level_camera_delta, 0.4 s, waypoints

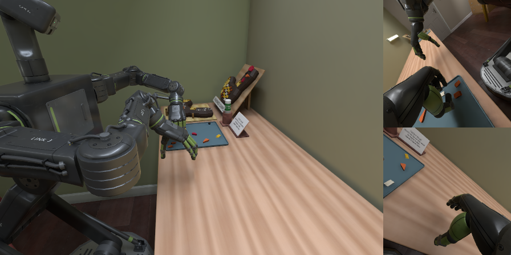R -62 374 607, -1 100 0, 100 1 7, 88, tips 15 -5 124, 21 98 125, 4 98 126, -12 99 122, -28 99 105. L -95 412 836, 0 99 -11, -5 11 99, 9, tips 17 -29 106, 18 -64 108, 7 -43 74, -10 -40 66, -21 -39 59. Base. Camera 461, -2 41 91, 100 4 0

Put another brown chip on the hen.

R500500500t500500500i500500500m500501499r500500500l500501500 L495550499500500500501t500500500i500500500m500500500r500500499l500500500 B500500500
